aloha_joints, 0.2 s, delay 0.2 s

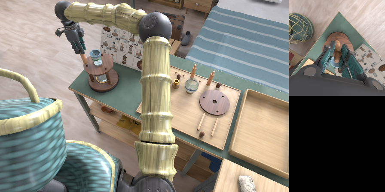R joints 113 4 67 75 119 78 -26, 794 181 314, -1 0 -100, 100 -1 -1, 20. Torso joints 687. Camera 0 -215 1065, 54 3 -84, 3 -100 -2
[1.981, 0.073, 1.178, 1.312, 2.078, 1.366, -0.457, 0.18, 0.687]

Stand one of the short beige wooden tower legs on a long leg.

[1.978, 0.073, 1.177, 1.311, 2.076, 1.362, -0.457, 0.00, 0.687]
